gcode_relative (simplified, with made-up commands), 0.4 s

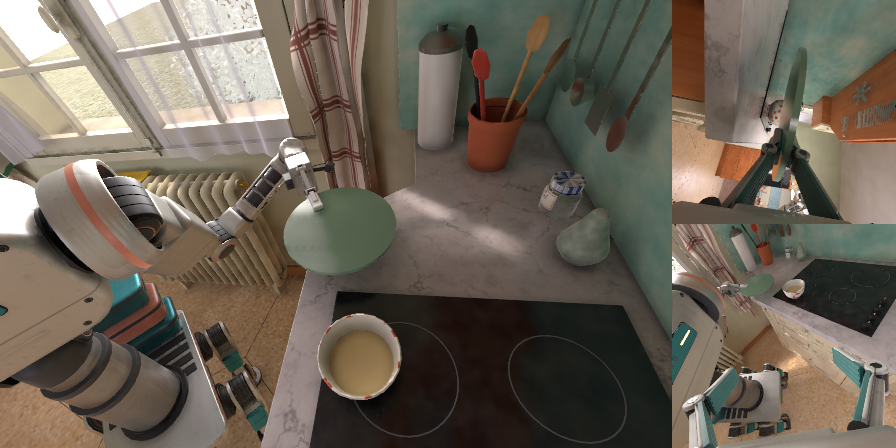R 436 -59 285, -15 74 -66, 99 11 -10, 144. L 128 624 65, 96 -27 1, -1 0 100, 8. Camera 636 417 556, -63 30 -71, 58 80 -17

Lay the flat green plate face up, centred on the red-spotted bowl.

T1 G91 G1 X0.0 Y0.1 Z0.0
T2 G91 G1 X70.9 Y-34.4 Z44.1 A0.1 B-0.6 C-3.3 S0.0
